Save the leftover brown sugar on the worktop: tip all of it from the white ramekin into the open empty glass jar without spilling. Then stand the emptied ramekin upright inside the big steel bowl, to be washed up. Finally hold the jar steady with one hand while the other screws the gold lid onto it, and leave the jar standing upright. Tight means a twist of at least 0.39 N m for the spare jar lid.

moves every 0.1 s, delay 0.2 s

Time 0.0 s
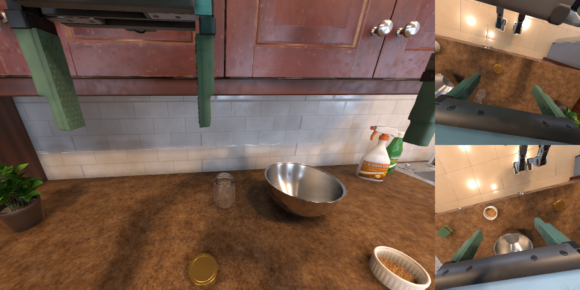C520 R577517298500600500400500491110e613488235 L482508287500600501400500490110e420491260

hold
L500502502500498499500
L501506505499495497500
L503513512498488494500
L505520520497480490500
L506525526496476488500
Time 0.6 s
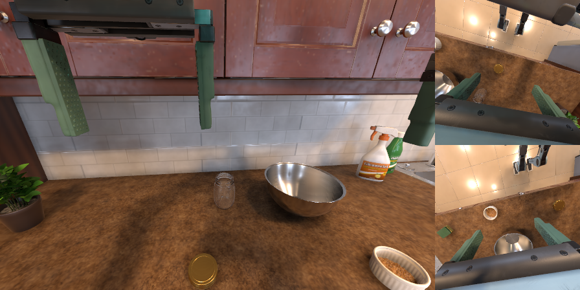C520 R577517298500600500400500491110e613488235 L483510289504600500401503485110e419492261

L506527527495475487500
L506527528495474487500e482515506
L506527529496473487500e482520509
L506527530496474487500e482526513
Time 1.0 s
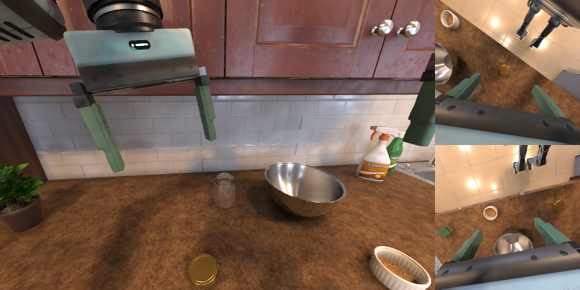C520 R577517298500600500400500491110e613488234 L486521300522598498415518450110e413498265

L505528531495474486500e483525511
L505528532495474486500e484520506
L504529533495474487500e486519505
L504529535494474487500e488518505
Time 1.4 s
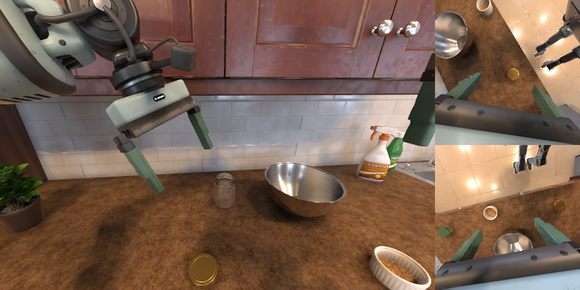C520 R577517298500600500400500491110e613488234 L488533313541591503446527420110e405508270

L504530536494474487500
L503530538494474487500
L504531540494474487500
L504531543495474487500
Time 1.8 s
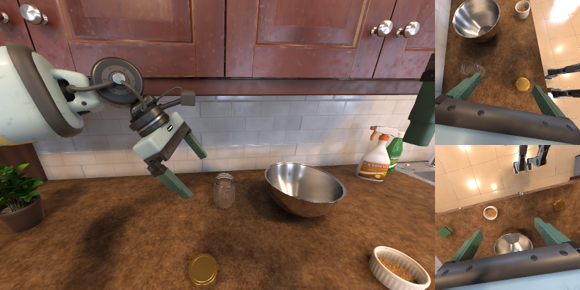C520 R577517298500600500400500491110e613488234 L490546329555582515487526404110e401516272

L505531544495474487500
L506531545494474486500e509514511
L505530545494475487500
L504527541495478489500
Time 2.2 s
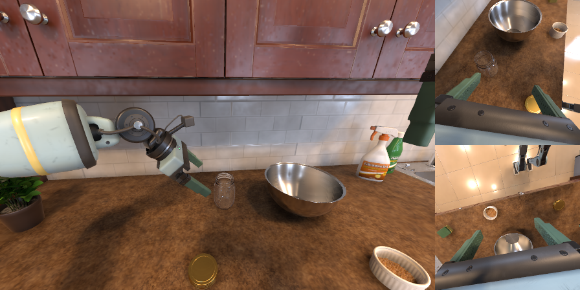C520 R577517298500600500400500491110e613488235 L492560347562573531529515406110e401524277

L504522534497482491500
L502514523498487494500
L501507512499493497500
L501503505500497498500
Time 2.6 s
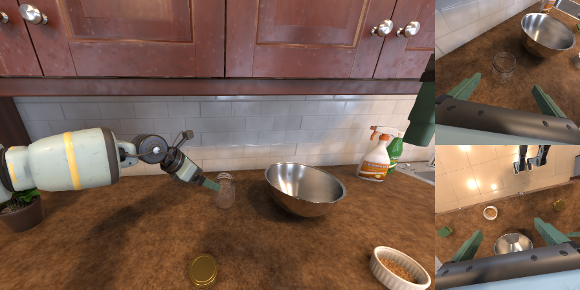C520 R577517298500600500400500491110e613488234 L493570364561565544557502418110e407529282

hold
hold
hold
hold
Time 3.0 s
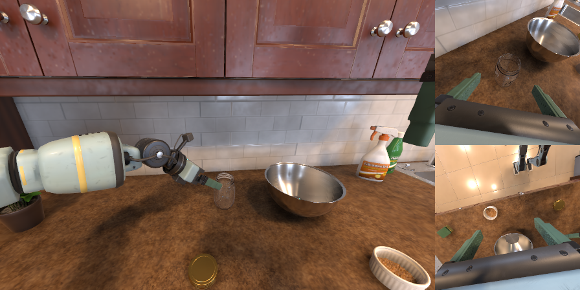C520 R577517298500600500400500491110e613488235 L494572366561564547561500421110e408531283

R501500500500501500500
R504500500501503501500
R509501500501506501500
R514502500502509502500
R518503500502512503500e508504489
R522503500502515503500e508505486
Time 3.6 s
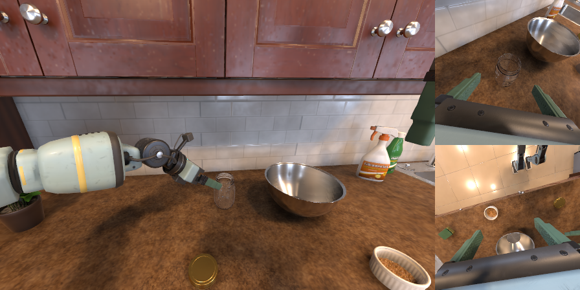C520 R579517298499600501400499496110e614488234 L494572366561564547561500421110e408530283

R525504500503518504500e511507485
R529507499503520505500e514511483
R532509498503522506500e515513482
R534512498502524507500e516515482 L500500500
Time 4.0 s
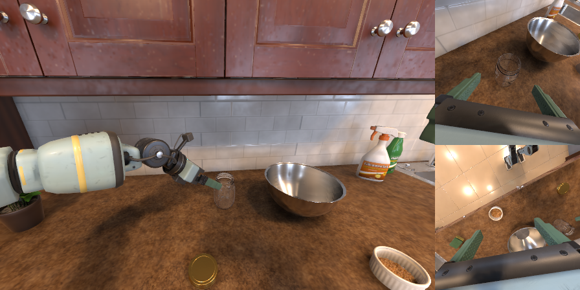C520 R588518298495600506402494518110e619491228 L494572366561564547561500421110e408530283

R534514498502525508500e516516481
R534518498501525508500e517519482
R534522497501526509500e518523483
R532525498500526511500e518524483
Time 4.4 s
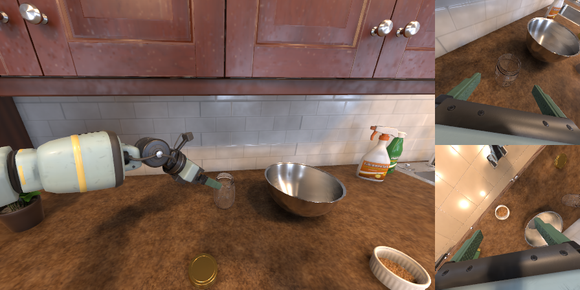C520 R603523297487598513416482551110e626497220 L494571366561564547561500421110e408530282

R530528499499526512500e517526486
R527531500498525512500e516527488
R522534501497524512500e515529491
R517536503496523512500e514529493
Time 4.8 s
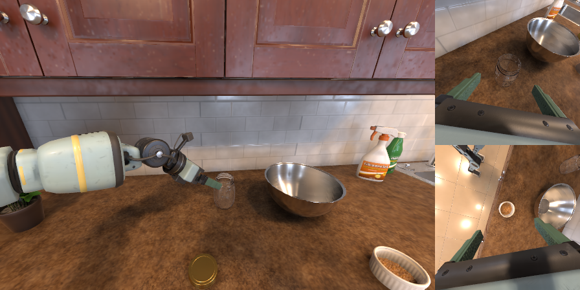C520 R617534296477595520446471579110e634508213 L494571366561564547561500421110e408530283

R513537504495522513500e513529496
R508537506494520512500e512528499
R503537507494519512500e511528502
R499536509493517511500e509527503
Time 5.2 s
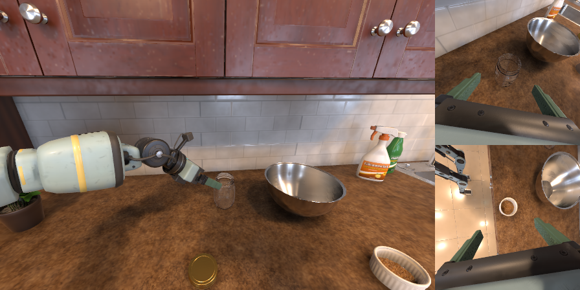C520 R625548297468592524478468592110e640521209 L494571366561564547561500421110e408530283

R496533509493515511500e507524505
R493531510493514510500e506523506
R491528510493512508500e506523509
R489526509493510507500e505520510
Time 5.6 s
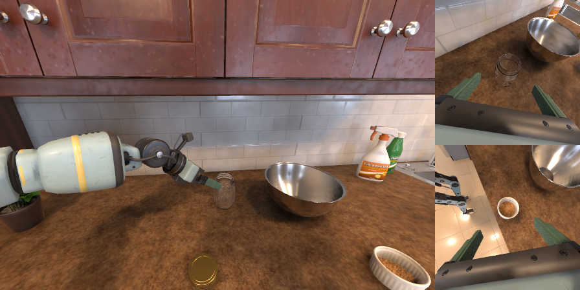C520 R626564300459587526510476597110e644533211 L494572366561564547561500421110e408530283

R488523509494509507500e503515508
R488520508495508506500e502513508
R489516507496506505500e502512508
R490513506496505504500e501507507
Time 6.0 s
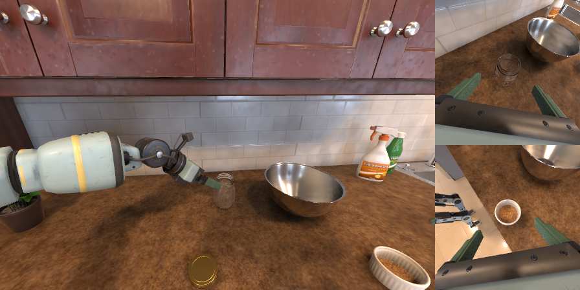C520 R621577305452584525531490594110e646541215 L494572366561564547561500421110e408530283

R492511505496504503500e501507507
R493508504497503502500
R496503503499502501500
R498503501
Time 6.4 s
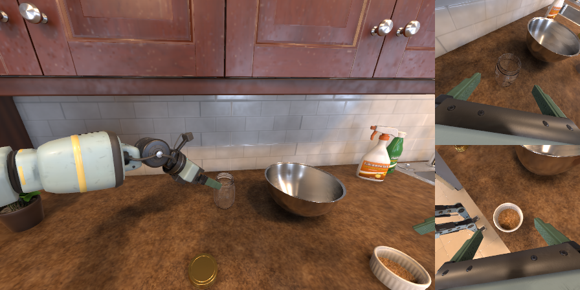C520 R617583308448582524539499592110e647546218 L494572366561564547561500421110e408530283

R499501500
hold
hold
R498506502500501500500 L504504503
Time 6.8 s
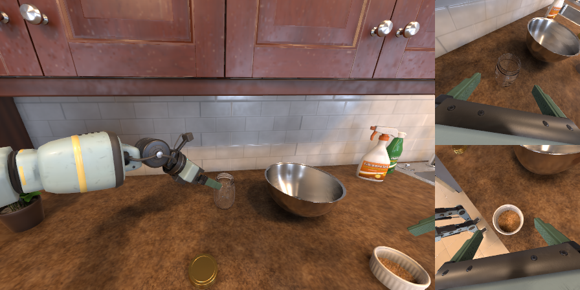C520 R615585309448582524541500591110e647546219 L494572366561564547561500421110e408530283

R494514504 L509509507
R488523506 L516517512
R483528508 L521521517
R484526507 L524525518
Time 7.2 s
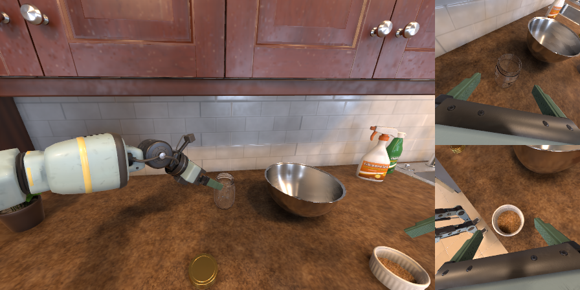C520 R614588309448582524542500591110e647546219 L495574367561564547561500421110e410532284

R488520505 L523523518
R492512503 L519519514
R496507502 L514515511
R498503501 L509509507
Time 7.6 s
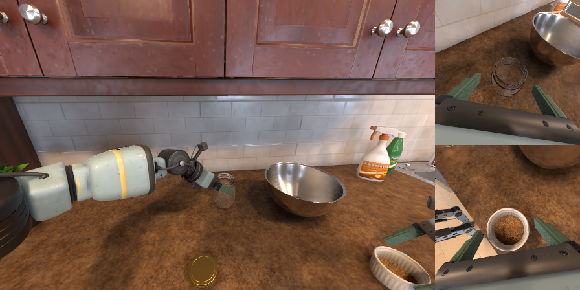C520 R608598312448582524542500591110e647548223 L505583375561564546561500421110e423541289

L505505504
hold
hold
R500500500500500500460 L500500500500500500460
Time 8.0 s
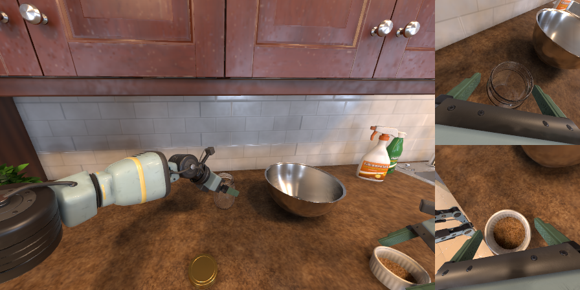C520 R606600313448582524542500591110e647548224 L509588378561564547561500421110e429545291

R500500500500500500460 L500500500500500500460
R500500500500500500460 L500500500500500500460
R500500500500500500460 L500500500500500500460
R500500500500500500490 L500500500500500500490
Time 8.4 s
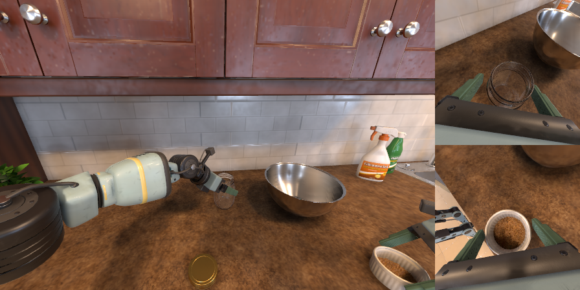C520 R606600313448582524542500591093e647548224 L510588378561564547561500421092e430546291

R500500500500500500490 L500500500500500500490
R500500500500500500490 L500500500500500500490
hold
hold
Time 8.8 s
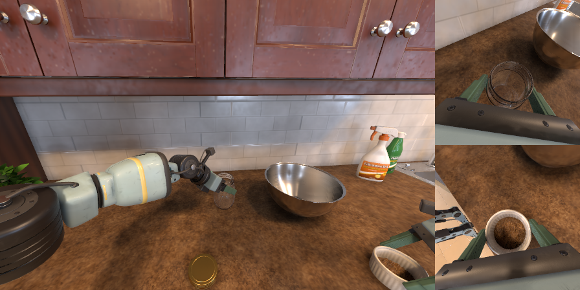C520 R606600313448582524542500591089e647548224 L510588378561564547561500421082e430545291

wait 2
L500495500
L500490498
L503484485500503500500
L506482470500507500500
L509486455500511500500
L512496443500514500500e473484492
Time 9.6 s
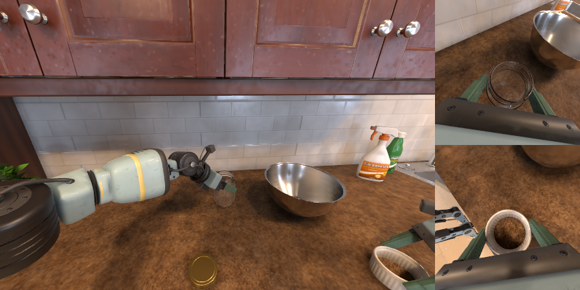C520 R606600313448582524542500591089e647548223 L510585375562564545559500420082e428543290

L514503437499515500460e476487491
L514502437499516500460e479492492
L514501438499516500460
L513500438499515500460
